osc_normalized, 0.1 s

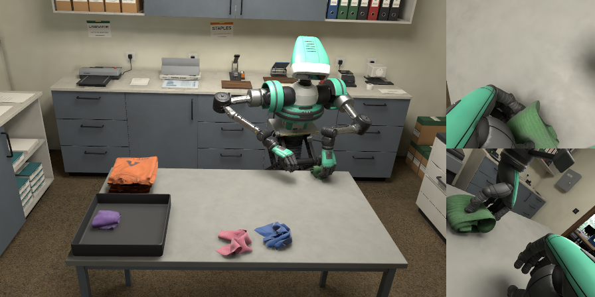R 473 -236 60, 28 21 -94, 75 57 35, 26, tips 15 27 124, 21 67 125, 4 67 125, -13 68 121, -27 70 110. L 488 -67 40, -47 3 -88, -88 6 47, 33, tips 15 -21 124, 21 -69 125, 4 -69 125, -12 -69 122, -27 -71 109. Base. Camera 2064 -1025 1012, -87 23 -44, 24 97 3

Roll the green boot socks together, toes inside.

[0.000, 0.000, 0.000, 0.000, 0.000, 0.000, 0.47, 0.000, 0.000, 0.000, 0.000, 0.000, 0.000, 0.000, 0.000, 0.000, 0.000, 0.000, 0.000, 0.000, 0.000, 0.000, 0.010, 0.001, -0.003, -0.004, -0.045, 0.000, 0.16, -0.001, 0.007, 0.001, 0.000, -0.010, 0.000, 0.000, -0.013, 0.000, 0.000, -0.012, 0.000, 0.000, -0.012, 0.000, 0.000, 0.000, 0.000]
